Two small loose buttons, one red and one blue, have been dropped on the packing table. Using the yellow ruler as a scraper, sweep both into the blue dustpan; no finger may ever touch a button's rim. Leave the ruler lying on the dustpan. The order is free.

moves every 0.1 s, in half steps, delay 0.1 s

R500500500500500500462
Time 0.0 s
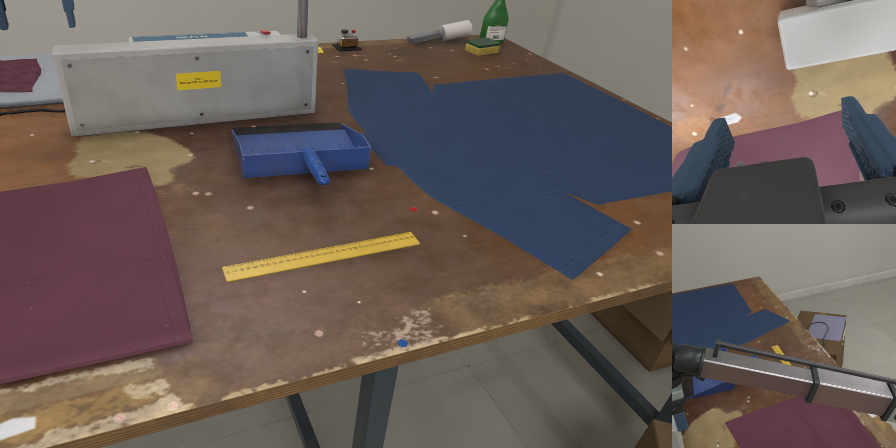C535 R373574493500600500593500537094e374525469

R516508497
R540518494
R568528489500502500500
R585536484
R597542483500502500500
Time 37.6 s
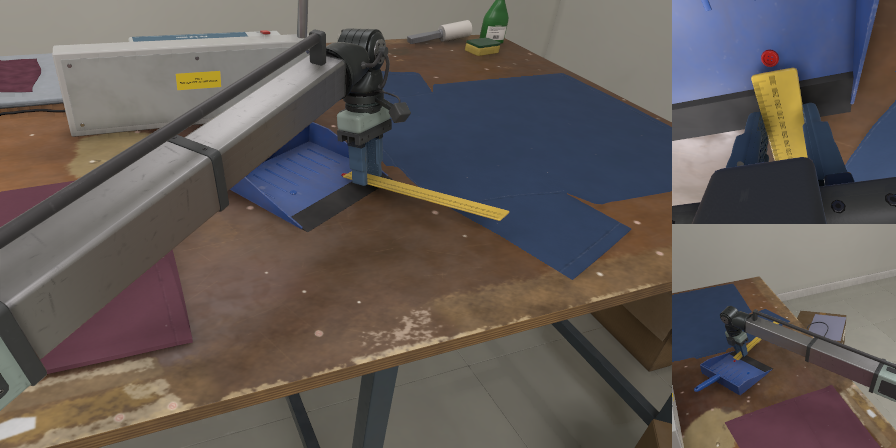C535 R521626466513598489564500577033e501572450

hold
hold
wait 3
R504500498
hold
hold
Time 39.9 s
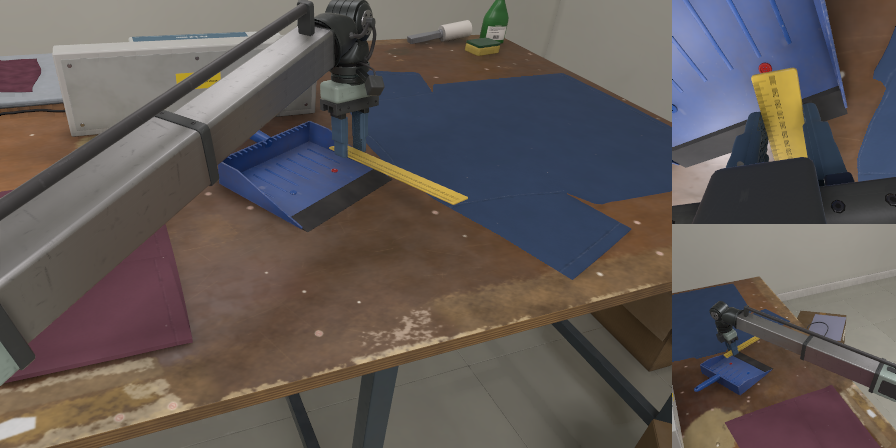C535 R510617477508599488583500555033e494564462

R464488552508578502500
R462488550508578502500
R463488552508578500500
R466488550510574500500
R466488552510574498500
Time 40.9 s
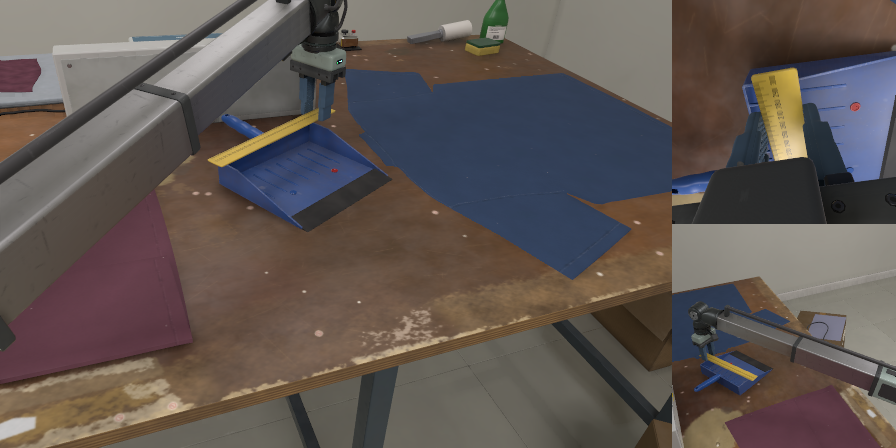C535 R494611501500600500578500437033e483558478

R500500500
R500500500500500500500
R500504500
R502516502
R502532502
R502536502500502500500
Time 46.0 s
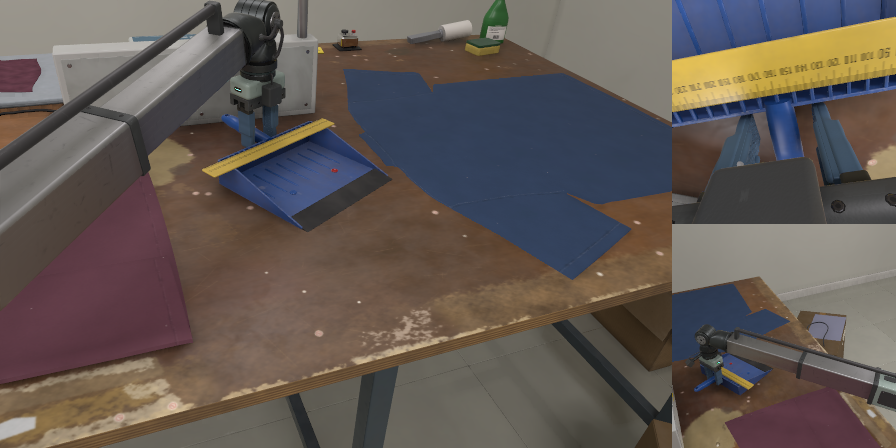C535 R468624490500600500436500423047e459568467

R500522500
hold
hold
R500500500500500500496
hold
R500500500500500500496
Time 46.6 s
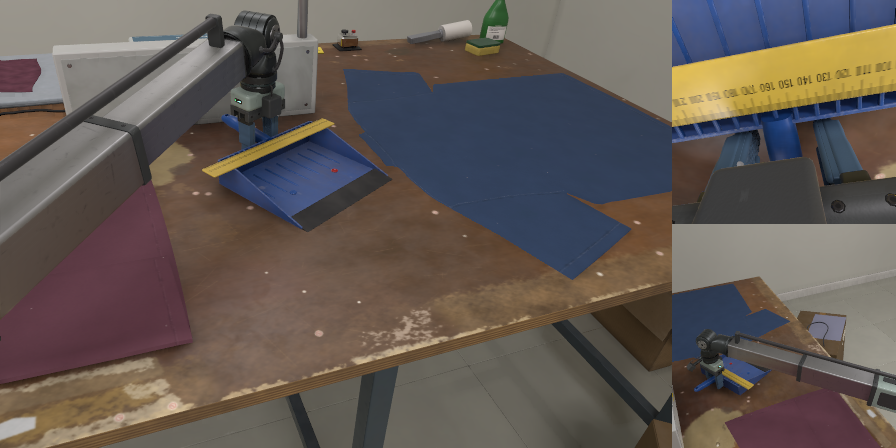C535 R468628490500600500436500423044e459573467

R500500500500500500496
R500500500500500500496
R500500500500500500496
R500500500500500500496
R500500500500500500496
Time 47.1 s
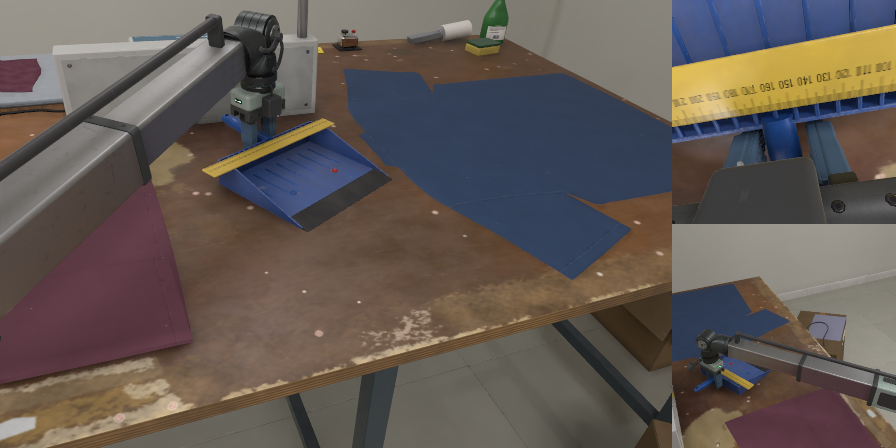C535 R468628490500600500436500423035e459573467

R500500500500500500496
R500500500500500500496
R500500500500500500496
R500500500500500500496
R500500500500500500496
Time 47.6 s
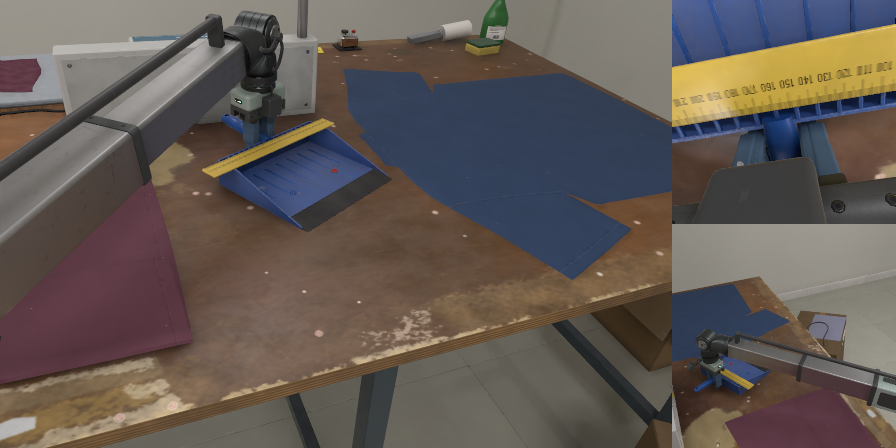C535 R468628490500600500436500423027e459573467

hold
R500498500498502498496
R508484494492500490500
R515468485485496483500
R523460479483484479500
R525464477485470479500
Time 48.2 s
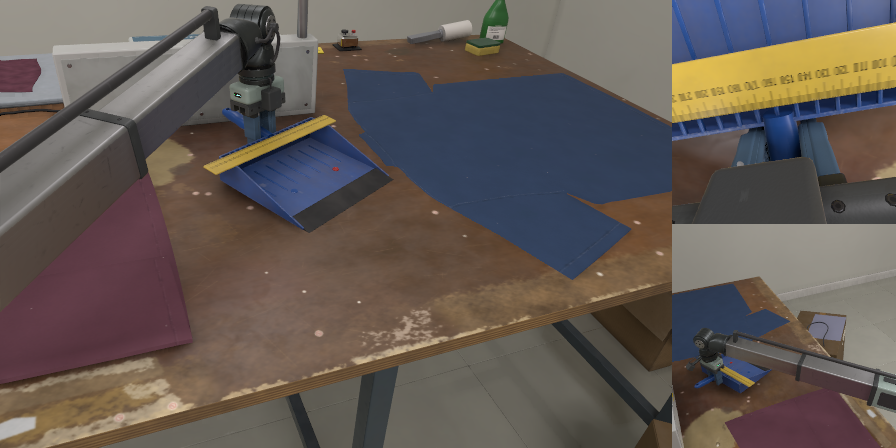C535 R470623488510599492440500420027e456569469

R525476479491460486500
R521488481496454494500
R521498483498452498500
R519500483500452498500
R519498483500452496505
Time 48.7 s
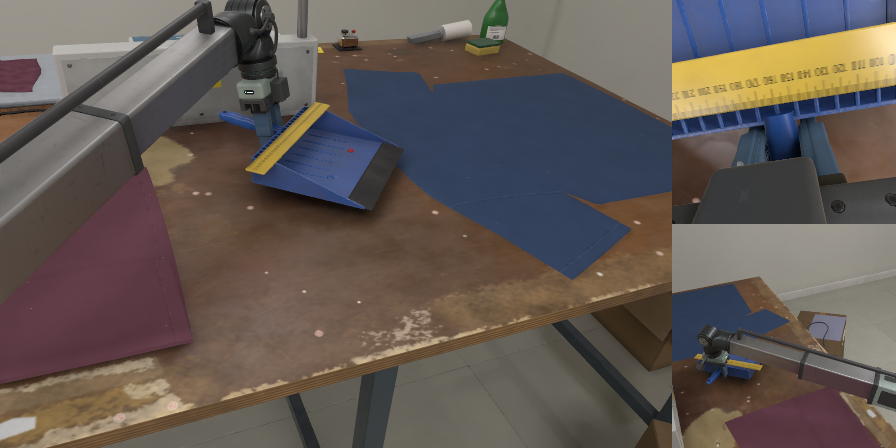C535 R476620483519598496477500403026e457567462

R517498485500452496500
R517498485498452498500
R517498485498452498500
R517498483500452498500
R519498483500452498500
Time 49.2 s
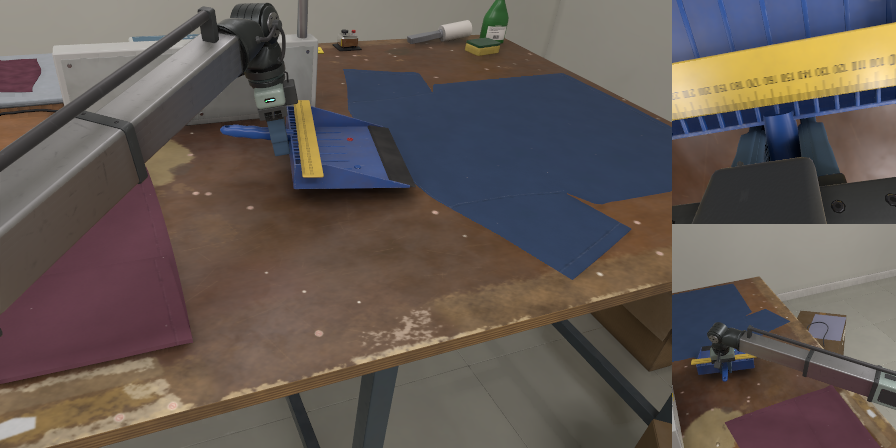C535 R480620479519598504522500402026e460568453

R519498483500452498500
R517498485500450498500
R515498483500452498500
R517498483500452498500
R517498483500452498500
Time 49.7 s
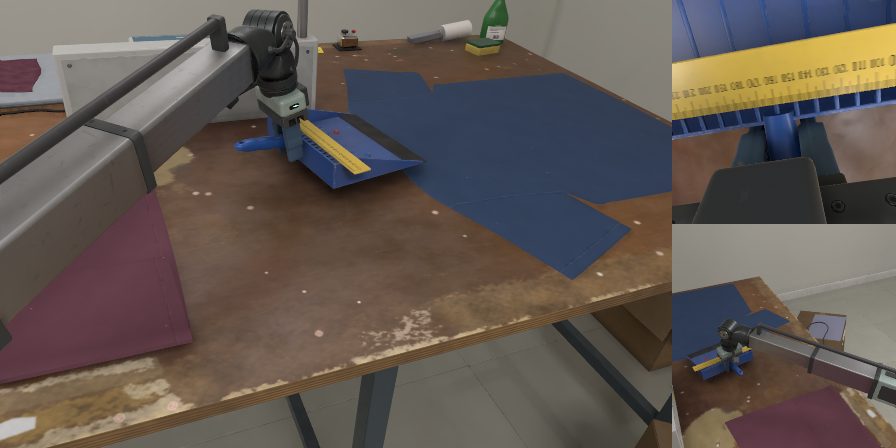C535 R485620475516598511559500419026e465568446

R515498485502452498500
R515498483502452498500
R517498483502452500500
R517498483500452500500
R515498485500452498500
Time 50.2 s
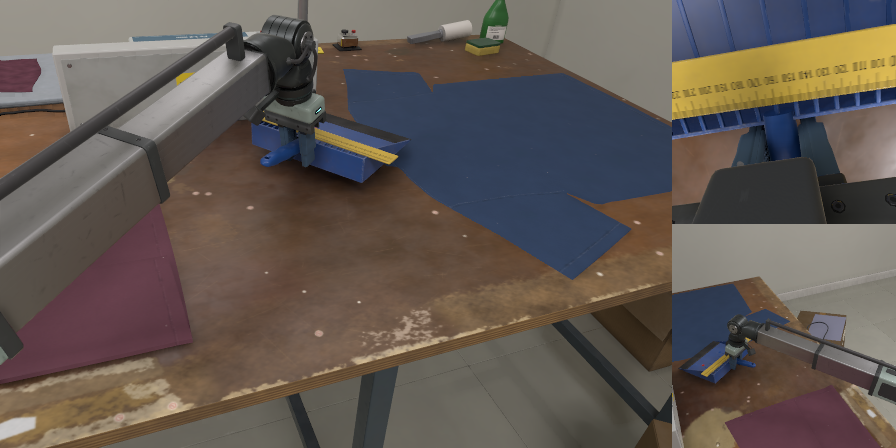C535 R489620470508598518590500457026e473568438

R515498487502450498500
R513498489502450498500
R510498494502452500500
R508498498500452500500
R508502508498454500500
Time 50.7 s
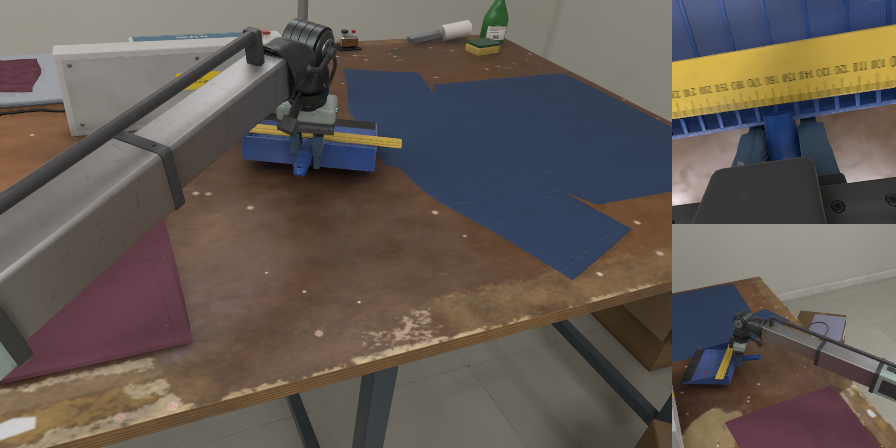C535 R492620468500598520600500501026e480568435

R505508514496456498500
R503520514488470497500
R500528510480484495500
R502532508478492495500
R504526502482496495500
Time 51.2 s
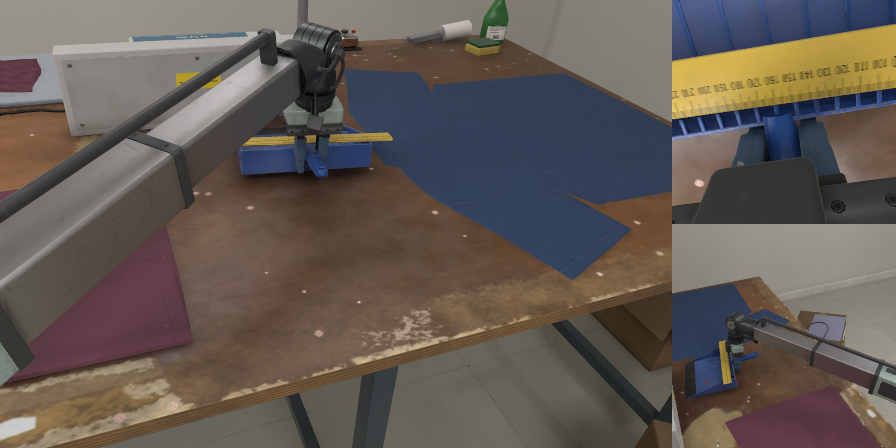C535 R493626471498600506597500525027e483572445

R500514498488500497500
R500506500
R500502500496500498500
R500500500
hold
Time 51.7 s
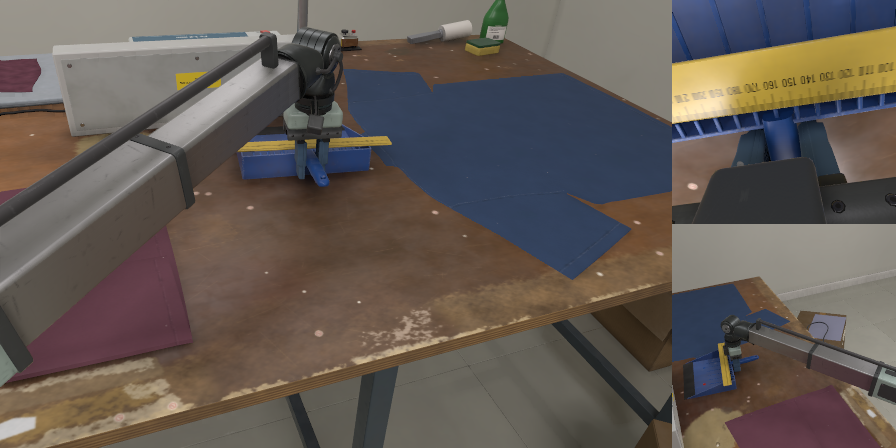C535 R493628471500600501597500525026e482573448

R500500500498500500530
hold
hold
hold
hold
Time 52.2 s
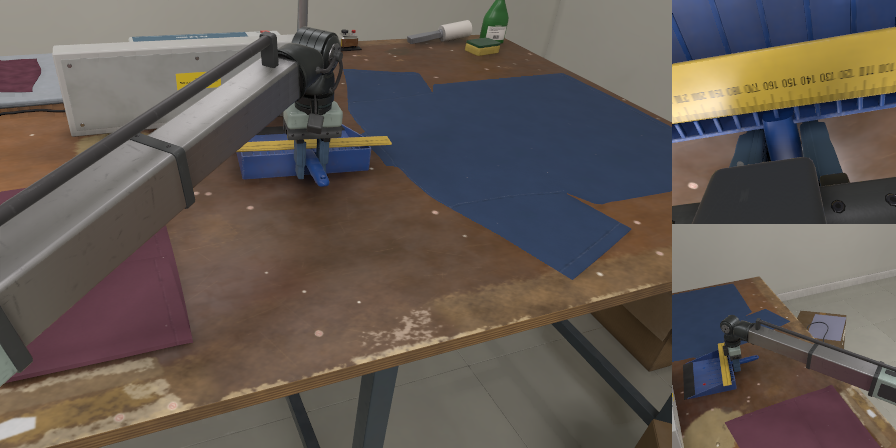C535 R493628471500600500597500525033e482573448

hold
hold
hold
R500496500
R500476500
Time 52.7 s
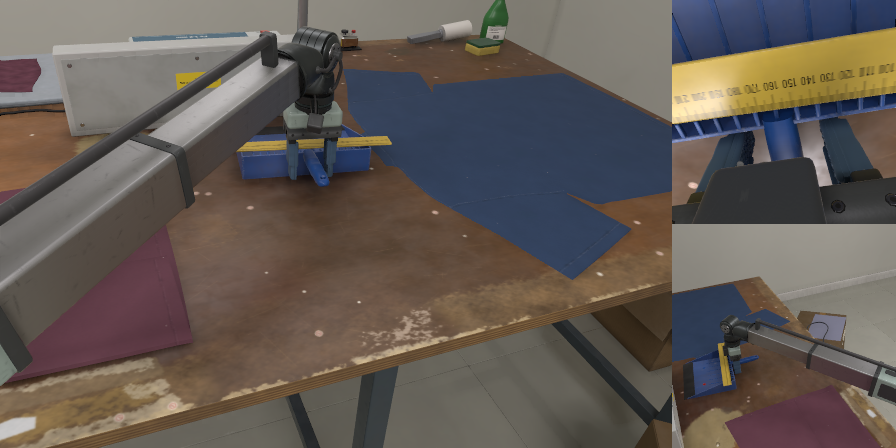C535 R493627471500600500597500525056e482573449

R500448500
R500420500
R500404500
R500402500
R500406500
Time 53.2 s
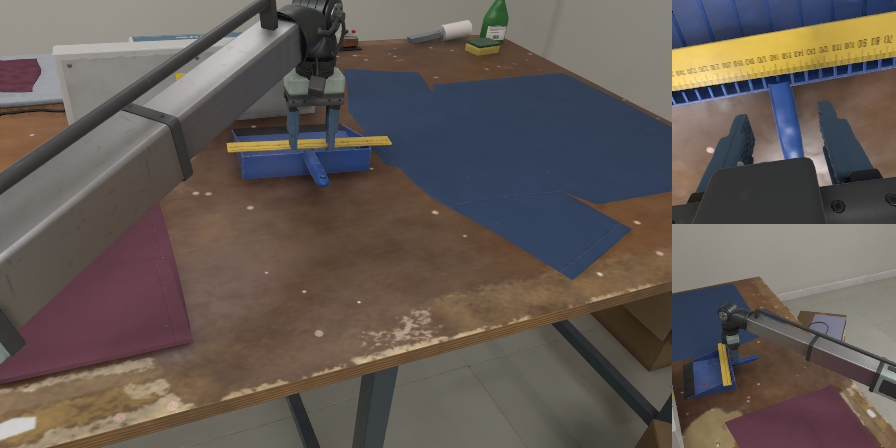C535 R493608471500600500597500525056e482555449

R500422500
R500448500
R500472498
R500492500
hold
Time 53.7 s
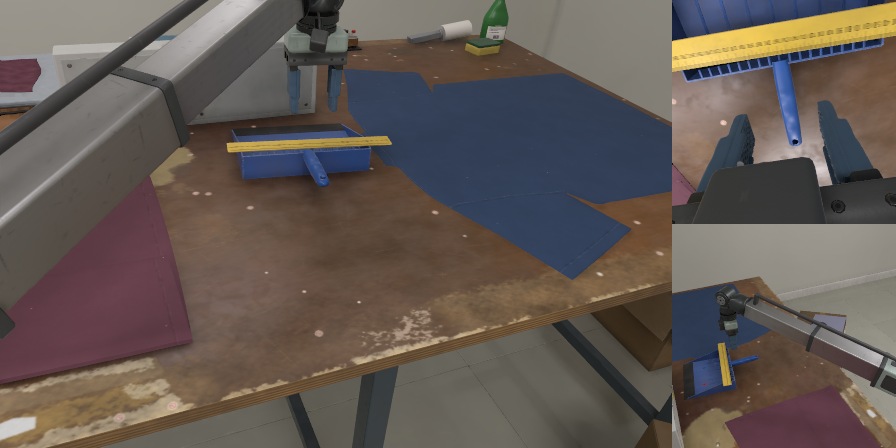C535 R493595470500600500597500525056e482544449

hold
R500500500
hold
hold
hold
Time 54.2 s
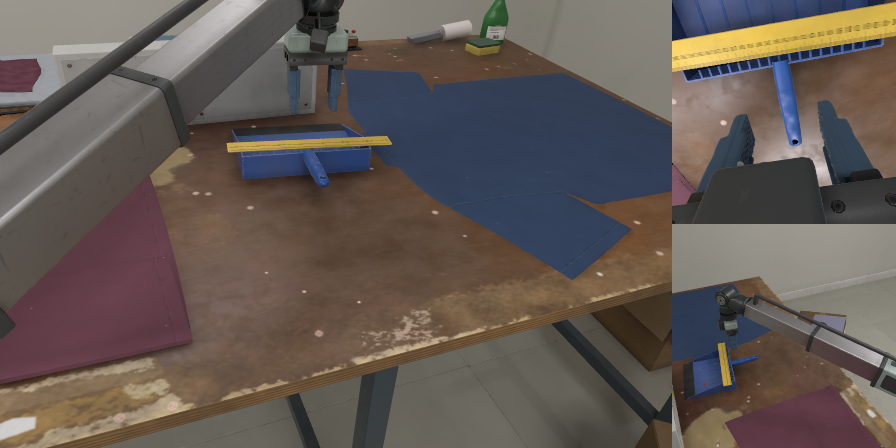C535 R493595470500600500597500525056e482544449

hold
hold
hold
hold
hold
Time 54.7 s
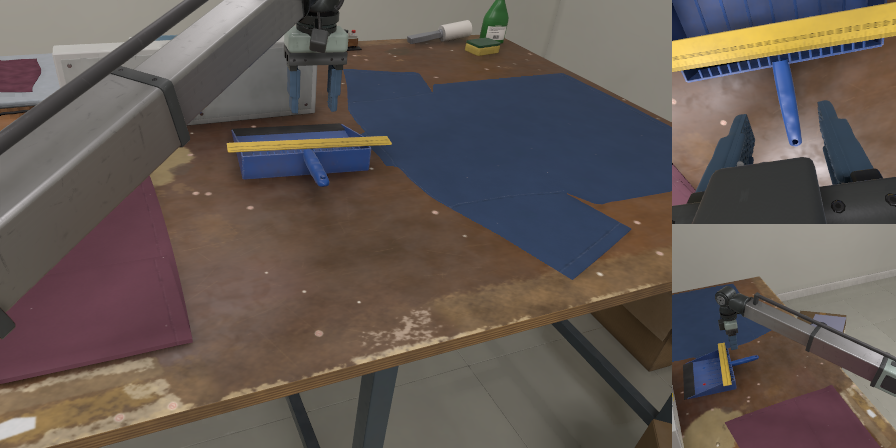C535 R493595470500600500597500525056e482544449

done
